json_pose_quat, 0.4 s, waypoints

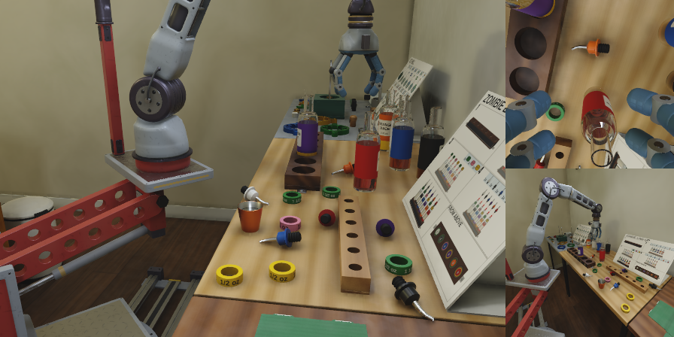R 670 -403 242, 1 1 -100, 88 -47 0, 60, tips 18 -38 147, 18 38 146, -18 38 147, -18 -38 147. Base. Camera -188 -1155 400, 55 77 -31, 81 -58 -1
{"arm": {"position": [0.670, -0.403, 0.242], "rotation": [0.001, -0.858, -0.514, -0.004], "gripper": 0.060, "thumb": [0.018, -0.038, 0.147], "index": [0.018, 0.038, 0.146], "middle": [-0.018, 0.038, 0.147], "ring": [-0.018, -0.038, 0.147]}, "base": [0.000, 0.000, 0.000]}

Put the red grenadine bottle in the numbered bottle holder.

{"arm": {"position": [0.647, -0.473, 0.163], "rotation": [-0.001, -0.943, -0.334, -0.001]}}
